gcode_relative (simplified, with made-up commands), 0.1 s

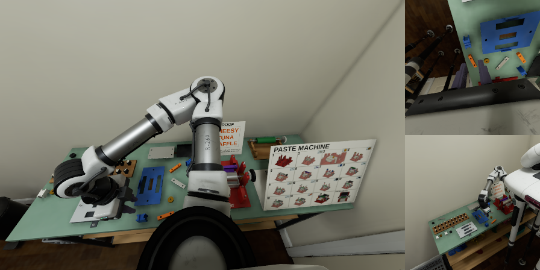R 407 222 156, 2 -17 -99, 100 6 1, 26. Base. Camera 249 -6 656, 68 -5 -73, -8 -100 0

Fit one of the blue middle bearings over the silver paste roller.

G91 G1 X-1.6 Y2.0 Z-15.9
